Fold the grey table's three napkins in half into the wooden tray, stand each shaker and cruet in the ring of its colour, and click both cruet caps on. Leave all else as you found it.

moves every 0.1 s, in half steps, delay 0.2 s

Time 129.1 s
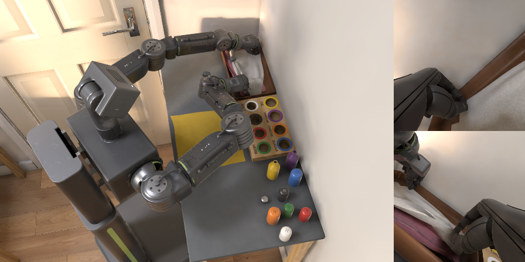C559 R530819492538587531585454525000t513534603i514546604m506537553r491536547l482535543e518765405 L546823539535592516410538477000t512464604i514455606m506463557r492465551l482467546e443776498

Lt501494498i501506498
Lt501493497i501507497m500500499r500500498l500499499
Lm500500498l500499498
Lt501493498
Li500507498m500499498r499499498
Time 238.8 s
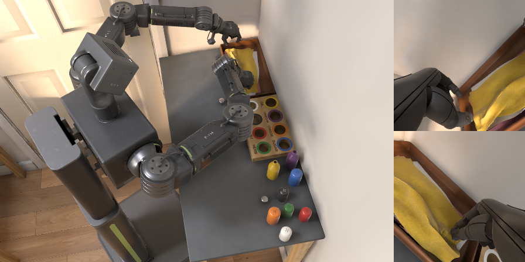C559 R529818492494600507596504527000t511539605i518544606m505539555r492535547l482535543e517756408 L520799533507598516403510480017t512481605i513439606m505464562r492466555l482467550e420747516

Ri497498499m500498505r500499506l500498505
Rt501501499i500496499m500499506r500499505l501499505
Rt501506498i501492498m500499503
Rt502506498i501493498r499500500l501500500
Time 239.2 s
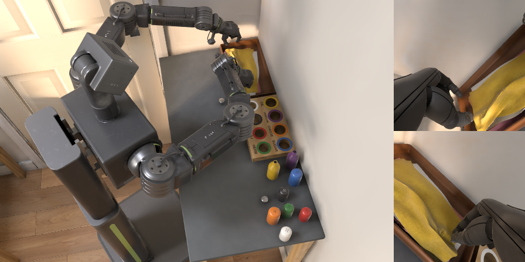C559 R529816492493600507596504527000t511535605i514545606m505537558r492534552l482533546e518755407 L520799533507598516403510480017t512481605i513439606m505464562r492466555l482467550e420747516

Rt502505498i501495498m500500499r500500499l500500499
Rt502504499i501497499
Rm500500501r500500501l500500501
Rt501503499i500499500
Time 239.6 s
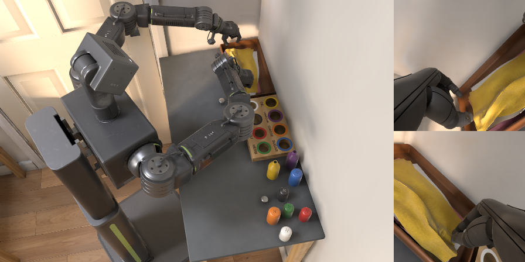C559 R529816492493600507596504527000t511535605i514543605m505536559r491534553l482533548e518755407 L520799533507598516403510480017t512481605i513439606m505464562r492466555l482467550e420747516

Rt501503499i500501500m500500502r500500502
Ri500499500l500500501
Rt501505498i500497499
hold
Rt501506498m500500499r500500499l501500499
Rt501506498i501495498m500500498r500500498
Rt501505499i501497499
R502500496t501498499i500503500m501500500r500499500
R504504496t501490500i499511501m500500502r500500502l500500501
R508508497t501487500i499513500m500500503
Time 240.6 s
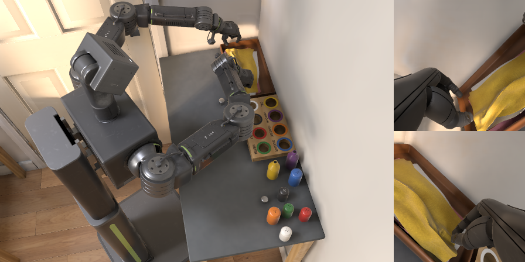C559 R529816492493600507596504527000t511535605i514543605m505537560r492534553l482533548e518755407 L520799533507598516403510480017t512481605i513439606m505464562r492466555l482467550e420747516

R508510497i499510500r500500502
R506512496l500500501
R504514496t500498500
R504514496500500502500
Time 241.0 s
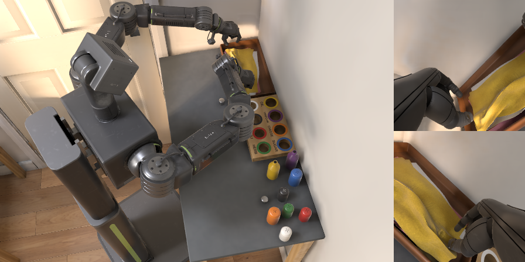C559 R530817491493600507596504527009t512524605i513555606m505536562r492534555l482533549e518756407 L520799533507598516403510480017t512481605i513439606m505464562r492466555l482467550e420747516

R502514496
R502514496t500501500i499500500
R500514496502500502500
R500512498
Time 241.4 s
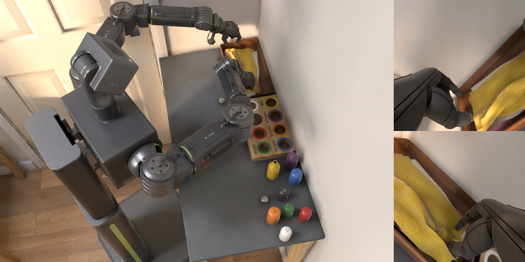C559 R530820491493599507596505527012t512522605i513556606m505537563r492534555l482533550e518757407 L520799533507598516403510480017t512481605i513439606m505464562r492466555l482467550e420747516

R500508498
hold
hold
R498500496
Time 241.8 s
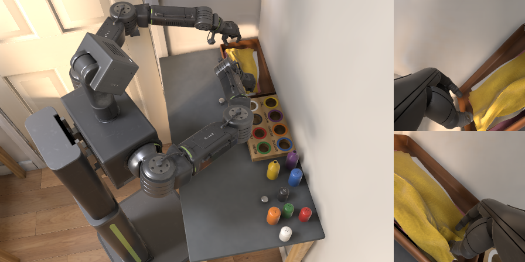C559 R531822491492599508596506527011t512523605i512556606m505537563r492534556l482533550e517758407 L520799533507598516403510480017t512481605i513439606m505464562r492466555l482467550e420747516

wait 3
Rt500502500i500496500
Rt500505500i501494500
Ri501493500
Rt500504500i501493500
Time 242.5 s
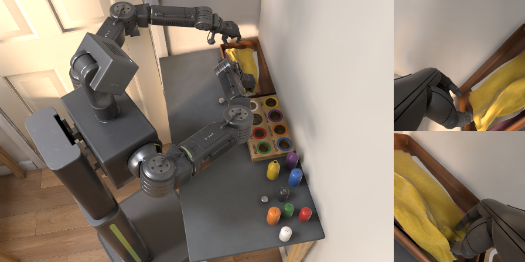C559 R530822491492599508596506527010t513524604i512555606m505537563r492534556l482533550e517759407 L520799533507598516403510480017t512481605i513439606m505464562r492466555l482467550e420747516

Rt500504500i501493500
Rt500504500i501493499
Rt500504500i501493498
Rt500505500i501494498
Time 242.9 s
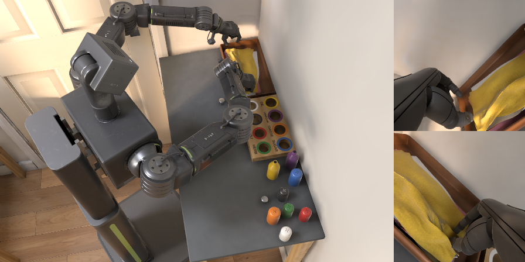C559 R530822491492599508596506527000t513529604i514547606m505537563r492534556l482533550e517759407 L520799533507598516403510480017t512481605i513439606m505464562r492466555l482467550e420747516

Rt500505500
Rt500506499
Rt500508499
Rt500506499i500498500
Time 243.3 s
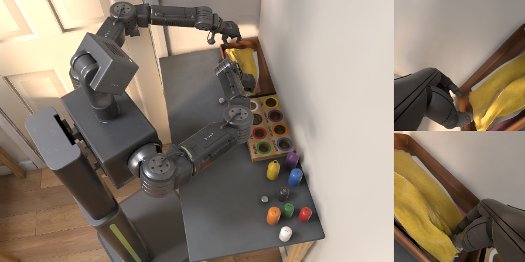C559 R530822491492599508596506527000t513531605i514544605m505537563r492534556l482533550e517759407 L520799533507598516403510480017t512481605i513439606m505464562r492466555l482467550e420747516

Rt501509497i501493498m500500499r500500499
Rt501514495i502487495m500500497r500500497l500500498
Rt502516494i503484494l501500498
Ri502485494m500500497
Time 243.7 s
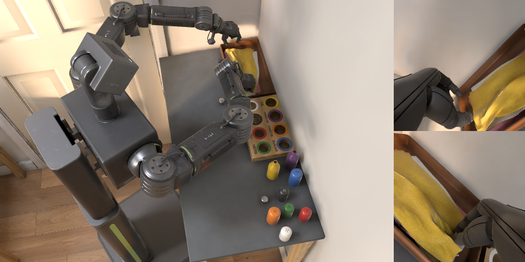C559 R530822491492599508596506527000t512533606i514545606m505537562r492534555l482533550e517759407 L520799533507598516403510480017t512481605i513439606m505464562r492466555l482467550e420747516

Rm500500497r500500498l501500498
Rr500500498
Rm500500497r500500498l500500498
Rr500500498l500500498
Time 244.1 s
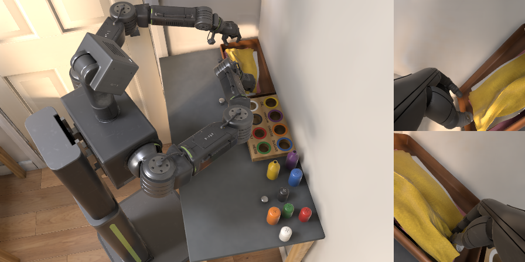C559 R531822491492599508596506527000t513534605i517544606m505537559r492534553l483533548e517759407 L520799533507598516403510480017t512481605i513439606m505464562r492466555l482467550e420747516

Rm500500497r500500498
Rr500500498l500500498
Rm500500498r500501498l500501498
Rt503514495m500501498
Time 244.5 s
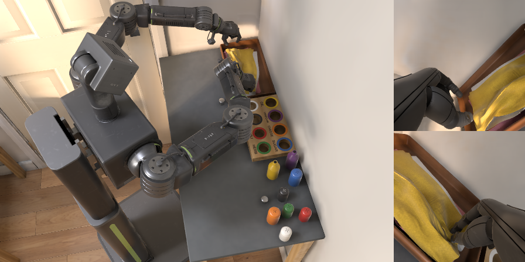C559 R531822491492599508596506527000t511535605i518543606m505537555r492533550l482533545e517759407 L520799533507598516403510480017t512481605i513439606m505464562r492466555l482467550e420747516

hold
Rr500501499l500501499
hold
hold
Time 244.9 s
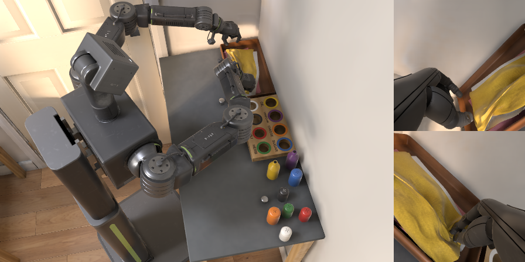C559 R530822491492599508596506527000t509538604i518541605m505538553r492534548l482534543e517759407 L520799533507598516403510480017t512481605i513439606m505464562r492466555l482467550e420747516

Ri498489495r499501499
hold
hold
Rr500501500
hold
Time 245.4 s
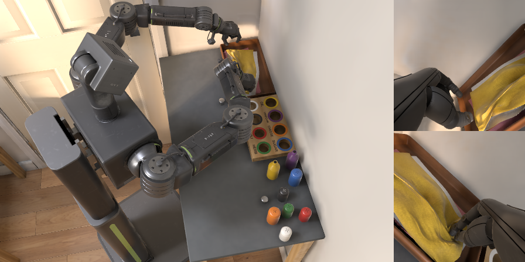C559 R531822491492599508596506527000t508541603i519538604m505538553r491536547l482535543e517759407 L520799533507598516403510480017t512481605i513439606m505464562r492466555l482467550e420747516

Rt505505498i498495498
hold
Rt505506499i499494497
Rt506507499
Ri501493497
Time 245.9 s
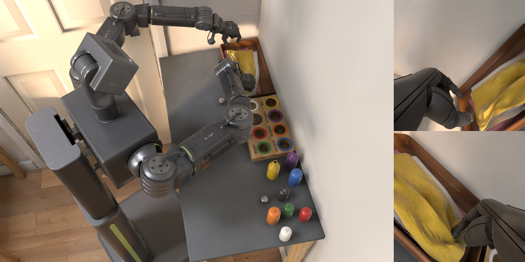C559 R531822491492599508596506527000t507544601i517536603m505538553r491536547l482535543e517759407 L520799533507598516403510480017t512481605i513439606m505464562r492466555l482467550e420747516

Rt508509498
hold
Rt508511497i501493497
hold
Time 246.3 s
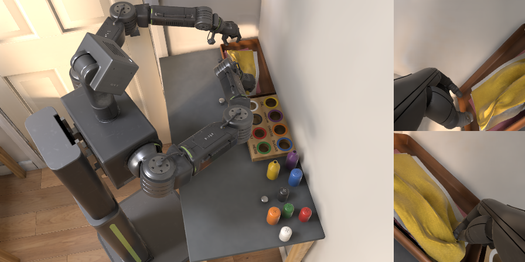C559 R531822491492599508596506527000t506542603i516534602m505539553r491536547l482535543e517759407 L520799533507598516403510480017t512481605i513439606m505464562r492466555l482467550e420747516

hold
Rt507511497i500497498m500499500l500500501
Rt506501499i499505501m500497504r500500502l501499503
Rt506490501i498515504m500496508r500497505l501498506
Rt504485501i496518504m500497506r500498507l500499504
Rt507484501i497521504
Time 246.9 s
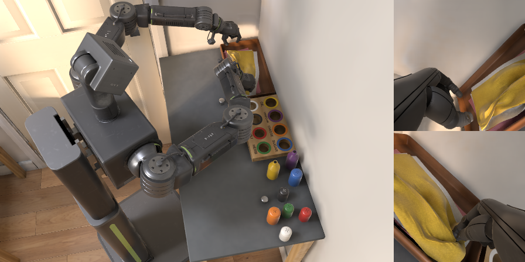C559 R531822491492599508596506527000t508542604i517533602m505540554r491536547l482535544e517759407 L520799533507598516403510480017t512481605i513439606m505464562r492466555l482467550e420747516

Rt509482502i495524505m500500503r500500504l500500501
Rt506490501i497513502m500500502r500500502l501499502
Rt500498500i499501500m500500502
Rt499505500i501495499
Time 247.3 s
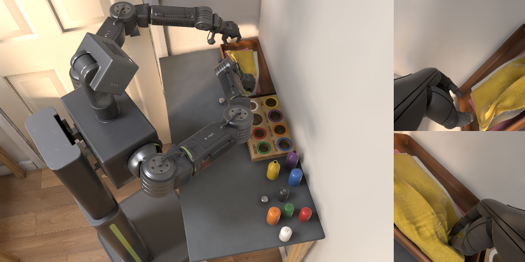C559 R530822491492599508596506527004t513528604i513552605m505537560r492534554l482533548e517759407 L520799533507598516403510480017t512481605i513439606m505464562r492466555l482467550e420747516

Rt499510498i502490497m500500499r500500498l500501499
Rt500513497i502488496m500500497l500500498
Rr500500497l501500498
Rm500500497l501500498
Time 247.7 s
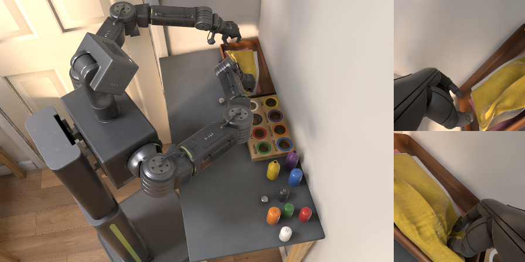C559 R531822491492599508596506527003t513529604i513551605m505537562r492534555l482533549e517759407 L520799533507598516403510480017t512481605i513439606m505464562r492466555l482467550e420747516

Rm500500497r500500498l501501498
Rr500500498l500500498
Rt500504499i500496499m500500497r500500498l500500498
Rt500502499i500497500r500500498l500500498
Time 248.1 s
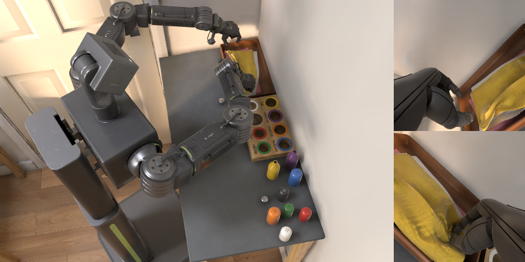C559 R531822491492599508596506527000t513534603i514547603m505537557r492534552l483533546e517759407 L520799533507598516403510480017t512481605i513439606m505464562r492466555l482467550e420747516

Ri500498500m500500498r500500498
Rt500501500i500499500m500501498l500501499
Rt500500501i500501501m500501500r500501499l500501500
Rt500498501i500502501m500500502r500501500l500501501
R500494498m500499503r500501502l500500502
R500488496500500498500m500499504r500500503l500499503
R500478496
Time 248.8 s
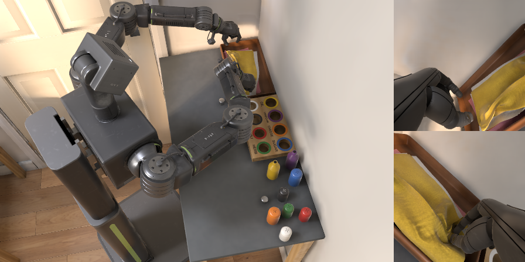C559 R530822491492599508596506527000t513533603i514547604m505538555r492534549l482534544e517759407 L520799533507598516403510480017t512481605i513439606m505464562r492466555l482467550e420747516

R500474494500500496500t500495501i499503501m500500505r500499504l500499504
R502472494500500494500m500500504r500499504
R500478496r500499502
Rr500500501
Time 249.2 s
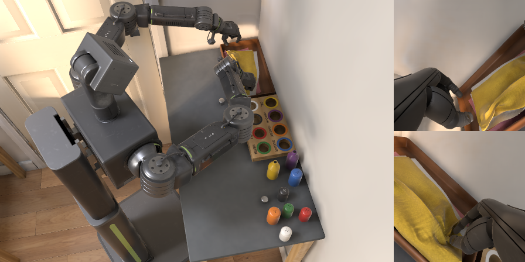C559 R531820491493599508596505527000t513531604i514549605m505537559r492534553l482533548e518757407 L520799533507598516403510480017t512481605i513439606m505464562r492466555l482467550e420747516

Ri500501500
hold
hold
R500492494502500498500
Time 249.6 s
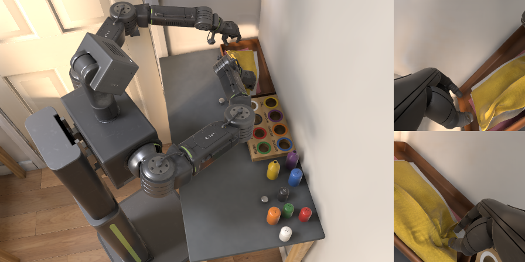C559 R531817491495600508596503527005t513527605i513551606m505537562r492534555l482533550e518756406 L520799533507598516403510480017t512481605i513439606m505464562r492466555l482467550e420747516

R503486492502500496500
R505476486505500492500e513482491
R507470483505500490500e517468487
R512468475505500490500e521464484
R512470471503500492500e522462480
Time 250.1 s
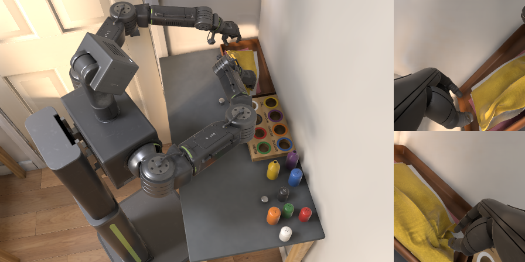C559 R532815490497600509596500527005t513527605i513552606m505537562r492534555l482533550e519755406 L520799533507598516403510480017t512481605i513439606m505464562r492466555l482467550e420747516

R515474463503500492500e524460476
R515478457501500492500e524462472
R515484459e522470470
R513490465500500496500
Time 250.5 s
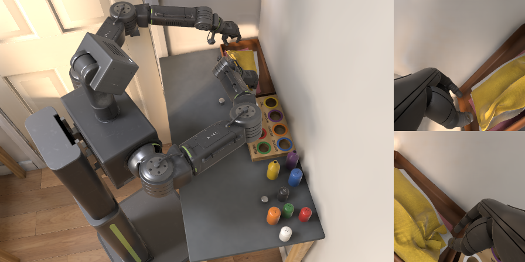C559 R534811486503599511596494527005t513527605i513552606m505537562r492534555l482533550e523749402 L520799533507598516403510480017t512481605i513439606m505464562r492466555l482467550e420747516

R510494475
hold
hold
hold
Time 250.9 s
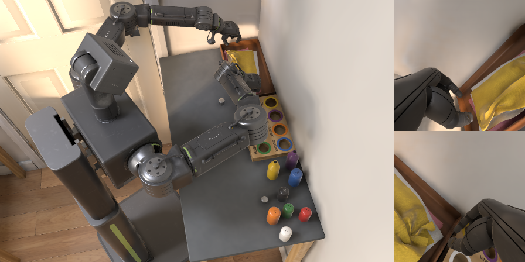C559 R536809481505599512596492527005t513527605i513552606m505537562r492534555l482533550e527745398 L520799533507598516403510480017t512481605i513439606m505464562r492466555l482467550e420747516

hold
R498502502500500498500t500504500i501495500
R497508510498500496500t500506500
R497514518499500492500i501494500
R494520522497500490500t499505500i500494500
R494524522497500488500t500505500i500495500
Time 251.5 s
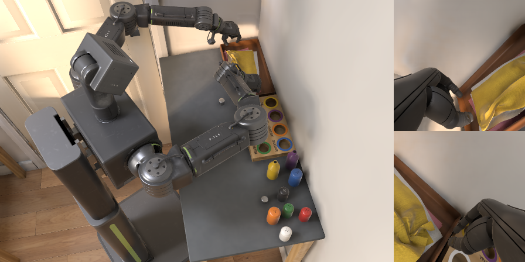C559 R536810481506599511596491527000t513530605i514548606m505537562r492534555l482533550e527745398 L520799533507598516403510480017t512481605i513439606m505464562r492466555l482467550e420747516

R494526520497500488500t500503499i500496499
R493528517499500488500t501507497i502492497m500500498r500500498l500500499
R495530514501500490500t500506498i501494498m500500497l501500498
R495534508503500490500t500506499i500497499r500500498
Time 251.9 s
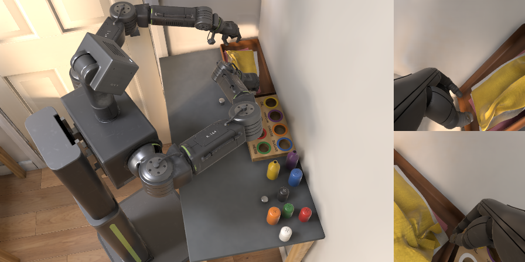C559 R536813485511599509595486527000t513534605i514544606m505537562r492534555l482533550e523748403 L520799533507598516403510480017t512481605i513439606m505464562r492466555l482467550e420747516

R494534506503500492500t500506499i499499500m500500499
R494530502503500492500t501505499i500501500m500500501r499500500l500500501
R496524500t501506498i501498499r500500501
Rt501507498i501495498r500501500l500501500
